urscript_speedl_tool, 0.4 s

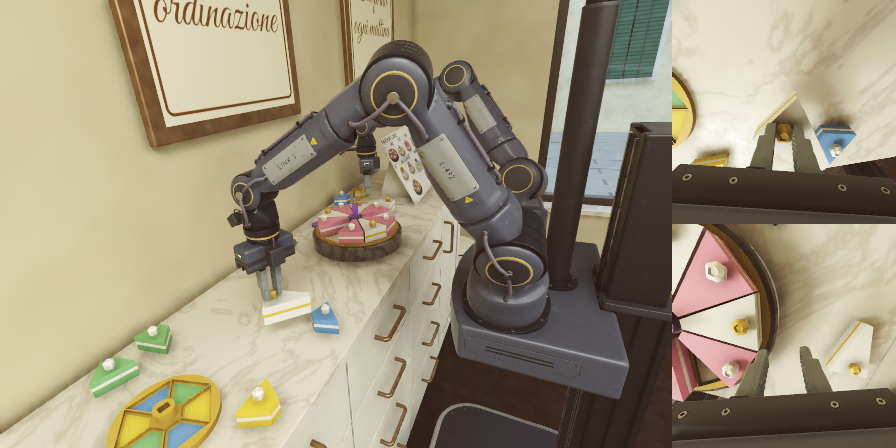R 82 384 1221, 0 100 0, 8 0 100, 35. L -168 401 630, -2 100 0, 71 2 70, 18. Base. Camera 516, -3 38 92, 100 8 0

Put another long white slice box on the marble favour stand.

speedl(in_tool([-0.100, 0.179, 0.051, 0.01, -0.01, 1.47]), a=5) # right
rq_move(158) # right
speedl(in_tool([0.118, 0.237, -0.070, 0.04, 0.02, -0.46]), a=5) # left
rq_move(223) # left
set_base([0.000, 0.000, 0.000])
